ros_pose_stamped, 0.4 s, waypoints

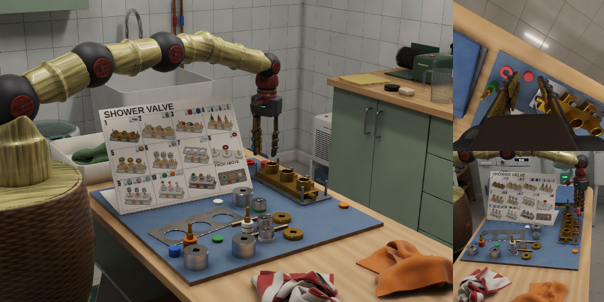R 853 242 77, 0 -1 -100, 59 -80 1, 44. Base. Camera -146 -1507 755, 42 85 -32, 90 -44 1
pose: {position: {x: 0.8533, y: 0.2421, z: 0.0767}, orientation: {x: 0.950, y: 0.312, z: 0.001, w: 0.003}}
gripper: {position: 0.0443}
base: {forward: 0.0000, left: 0.0000, turn_left: 0.000}

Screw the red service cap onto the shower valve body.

pose: {position: {x: 0.8520, y: 0.2409, z: 0.0426}, orientation: {x: 0.950, y: 0.311, z: 0.001, w: 0.003}}
base: {forward: -0.0001, left: 0.0000, turn_left: 0.000}
